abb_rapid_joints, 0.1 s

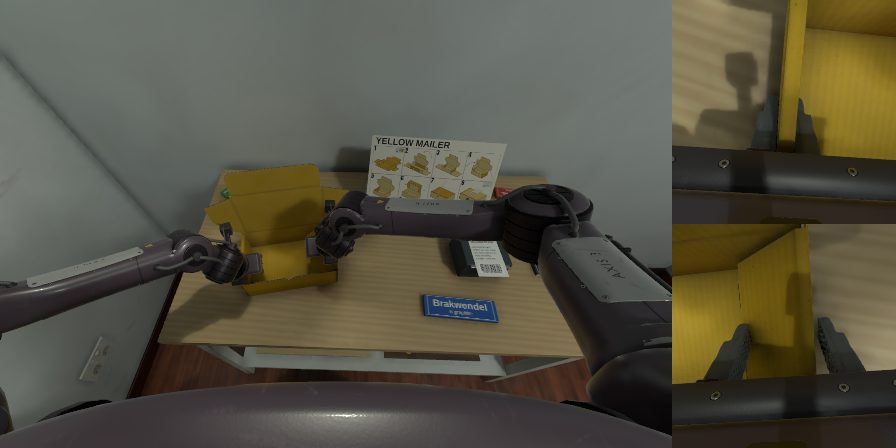R joints 69 15 -102 83 -49 -35 139, 511 32 55, 40 15 -90, 18 -98 -8, 60. L joints 46 56 -82 102 -40 -44 123, 472 245 21, 41 7 -91, 17 -98 1, 9. Torso joints 798. Base. Head 0 54. Camera 124 0 719, 58 0 -81, 0 -100 0
T_ROB_R: MoveAbsJ [69.4,14.7,-102.5,83.3,-49.3,-35.1,139.2], vmax, fine, tool0;
T_ROB_R: g_MoveTo 59.6;
T_ROB_L: MoveAbsJ [45.9,56.1,-82.3,101.5,-40.4,-44.0,123.1], vmax, fine, tool0;
T_ROB_L: g_MoveTo 9.3;
Set_torso [798.2];
Set_base [0.0,0.0,0.0];
Set_head [0.1,54.4];

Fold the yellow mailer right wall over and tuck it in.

T_ROB_R: MoveAbsJ [68.5,8.6,-103.8,77.1,-56.3,-40.2,141.2], vmax, fine, tool0;
T_ROB_R: g_MoveTo 25.6;
T_ROB_L: MoveAbsJ [45.1,55.9,-83.9,100.4,-36.1,-44.3,120.5], vmax, fine, tool0;
T_ROB_L: g_MoveTo 8.1;
Set_torso [797.1];
